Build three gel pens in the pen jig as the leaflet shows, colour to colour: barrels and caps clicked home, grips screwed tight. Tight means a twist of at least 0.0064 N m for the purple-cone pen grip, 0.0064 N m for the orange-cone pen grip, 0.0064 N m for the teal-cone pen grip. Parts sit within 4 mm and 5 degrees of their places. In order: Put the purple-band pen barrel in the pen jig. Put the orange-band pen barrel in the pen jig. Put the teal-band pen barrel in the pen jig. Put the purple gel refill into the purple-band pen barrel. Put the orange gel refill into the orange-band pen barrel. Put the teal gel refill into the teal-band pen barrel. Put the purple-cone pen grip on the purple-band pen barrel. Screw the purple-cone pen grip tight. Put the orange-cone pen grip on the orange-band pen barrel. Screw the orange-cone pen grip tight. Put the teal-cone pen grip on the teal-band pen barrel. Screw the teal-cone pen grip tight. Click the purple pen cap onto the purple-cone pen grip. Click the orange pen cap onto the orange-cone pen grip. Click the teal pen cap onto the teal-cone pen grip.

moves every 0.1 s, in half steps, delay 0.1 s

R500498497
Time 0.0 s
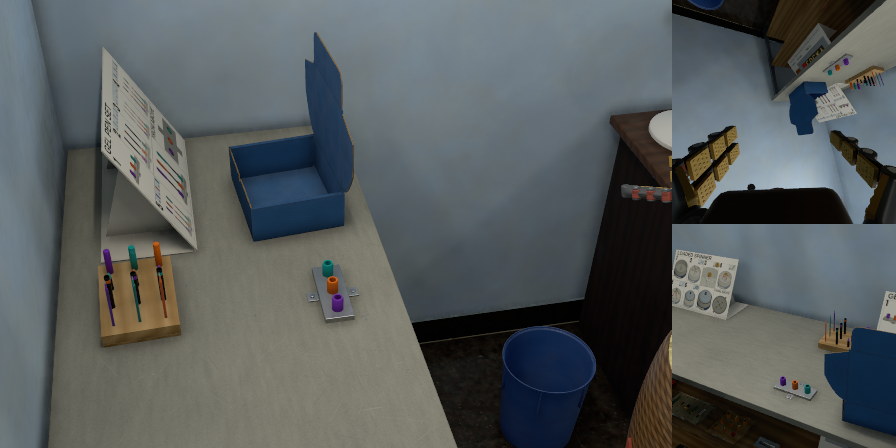C538 R626713557436539566425487435132e659587484

B501498500
B504492500
B508484500
B512476500
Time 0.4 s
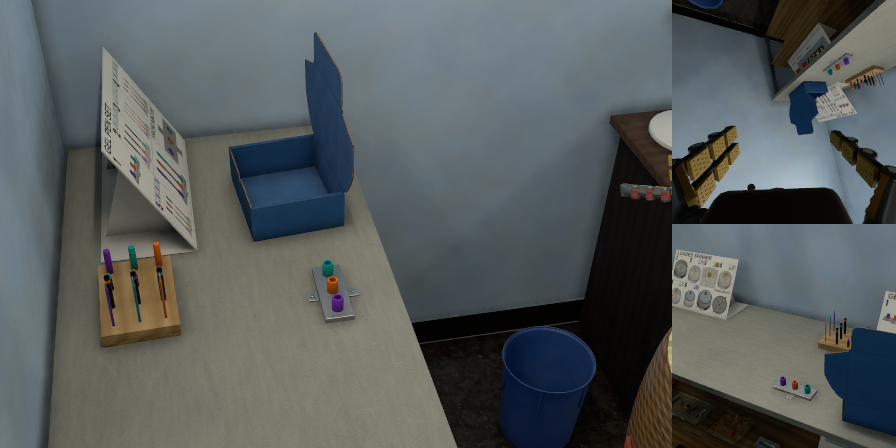C538 R625713559436538567425487435132e658587487

R497500508 B516469500
B519461500
B522455501
B525449501
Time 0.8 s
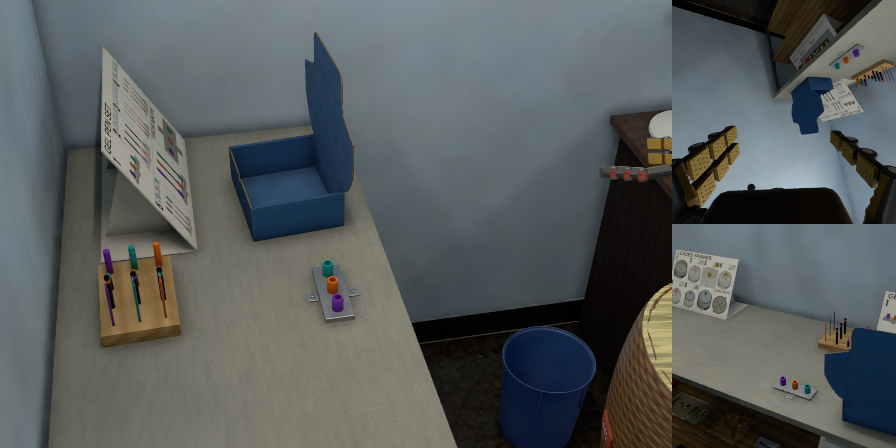C538 R618713576436539566425487435132e651587503

B528444500
B530440500
B531437501
B532435501
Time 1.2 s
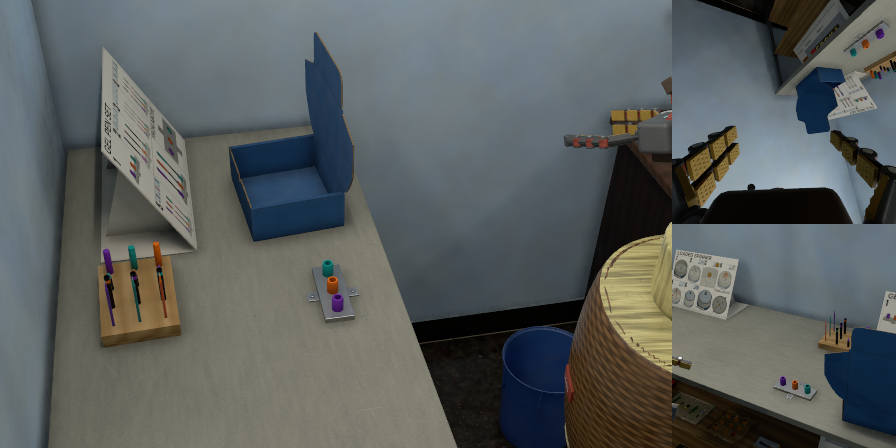C538 R607713601436539566425487435132e641587528

B533434500
B533435500
B532436500
B530438501
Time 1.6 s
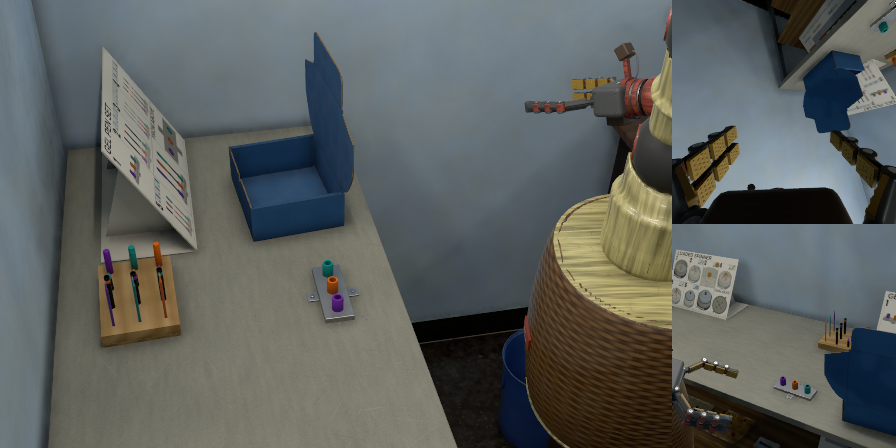C538 R595713630436539566425487435132e629587556

B529441501
B527446500
B524451500
B521457500
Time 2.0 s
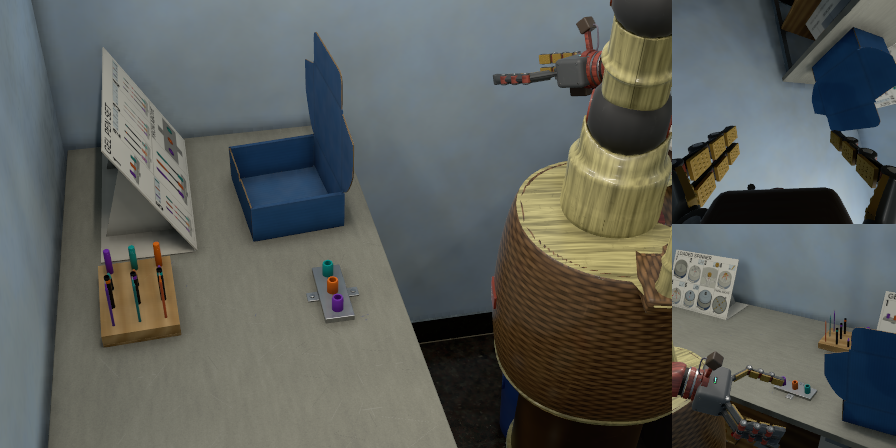C538 R585713653436539566425487435132e619587580

B518463501
B515470500
B511478500
B507486500
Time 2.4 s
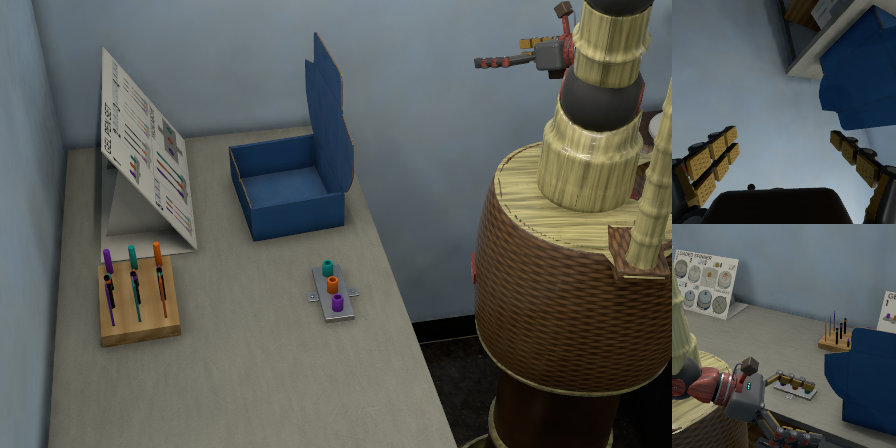C538 R579713667436539566425487435132e613587593

hold
hold
hold
R493482504503496494460 B500500500
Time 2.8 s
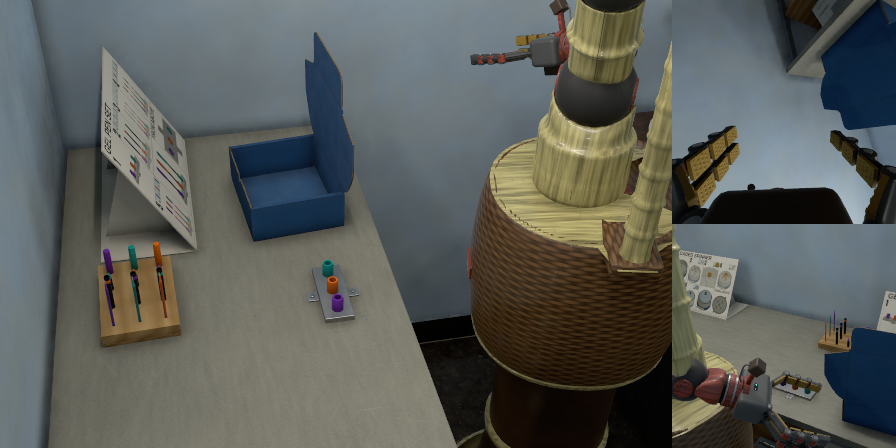C538 R579713667436539566425487435132e612587594

R481466512507492487460
R461446521513486476460
R444434520519480465500
R430426520523474458460
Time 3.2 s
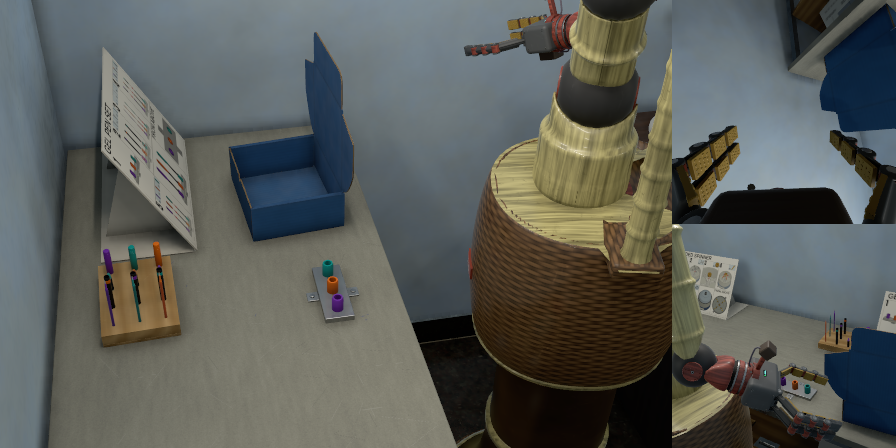C538 R571704671436543564431504428126e605581582

R423424518523468455460
R419426517525466454460
R416428511526464455460
R411438500525462457460
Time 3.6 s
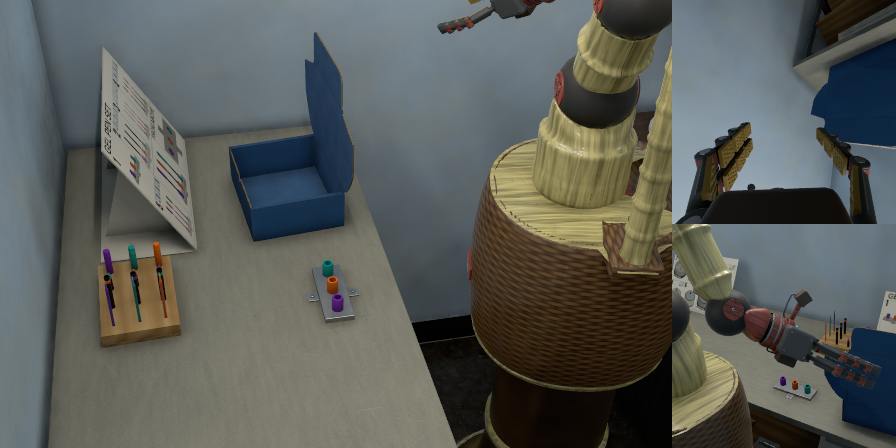C538 R553689674438552558456538419090e602576564

R405446488523460455460
R403462471522458457460
R403474457523456458460
R405488447523454461462
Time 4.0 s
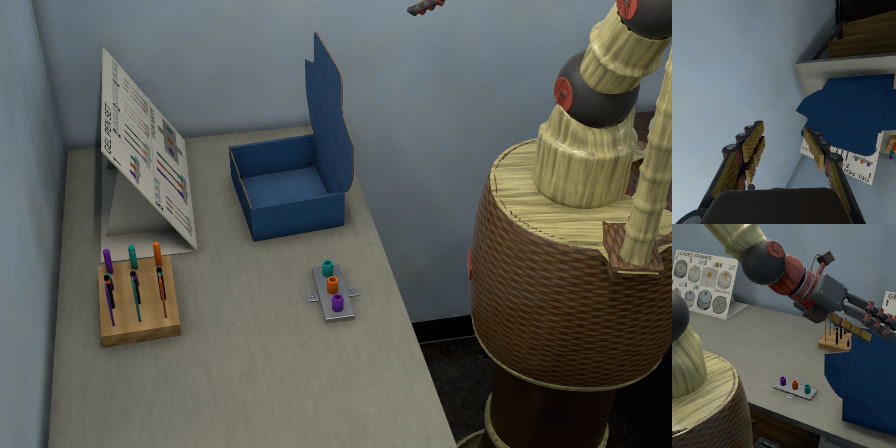C538 R533681668441563550496560420054e607574558

R408498442522452462500
R409508438519452465500
R412512435518452466500
R419516436518454469500
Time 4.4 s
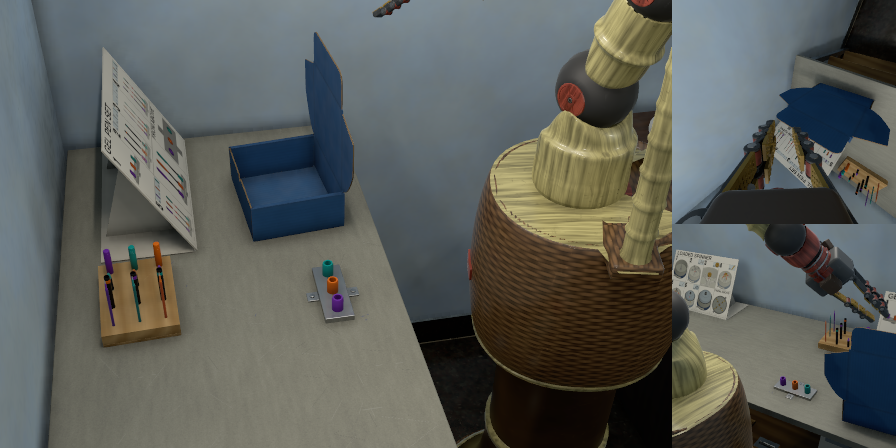C538 R513682655443571542537567436025e606569564

R426518441516458473500
R433516445513460476500
R439514448512462480500
R443512449510464482500
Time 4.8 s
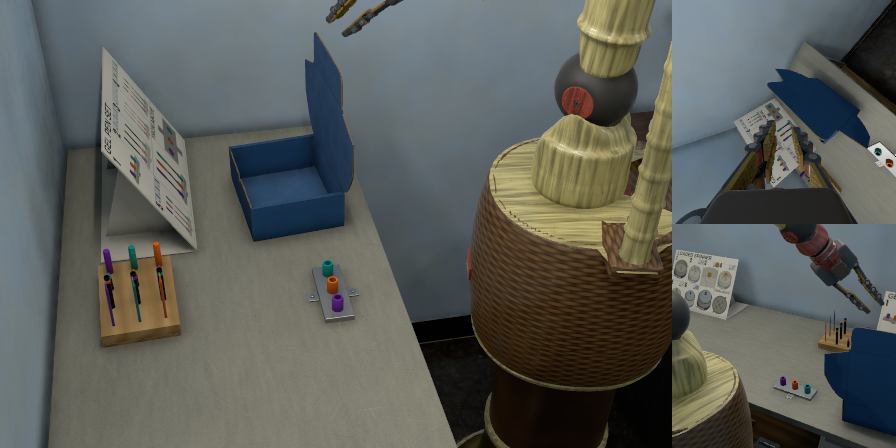C538 R498686644446576535565565459025e599566571

R439514442512462480500
R429518432515456478500
R419524428517450478500
R416528425519446476500
